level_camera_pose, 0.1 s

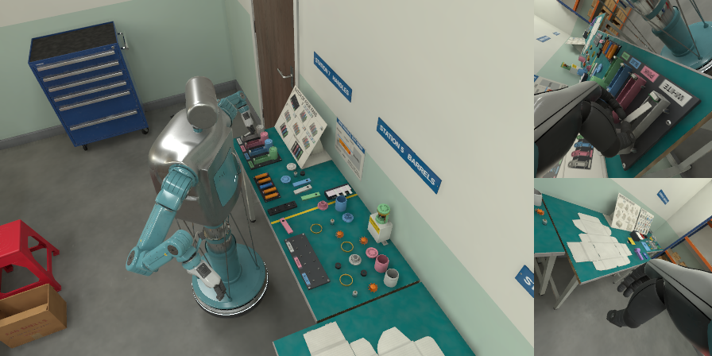R -266 1206 664, 1 100 0, 74 -1 -67, 38, tips 15 20 125, 21 73 125, 4 73 125. L -197 1485 1858, 23 97 9, -34 -1 94, 2, tips 18 -34 107, 19 -56 108, 6 -44 65. Base. Camera 1536, -5 71 70, 100 7 0
R433802416501600500574499433038t500500500i500500500m500500500 L451871715523597509466499594002t500500500i500500500m500500500 B500500500

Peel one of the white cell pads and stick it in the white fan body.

Rt500499500 L451872714523597509466499594001t500497498i501504497
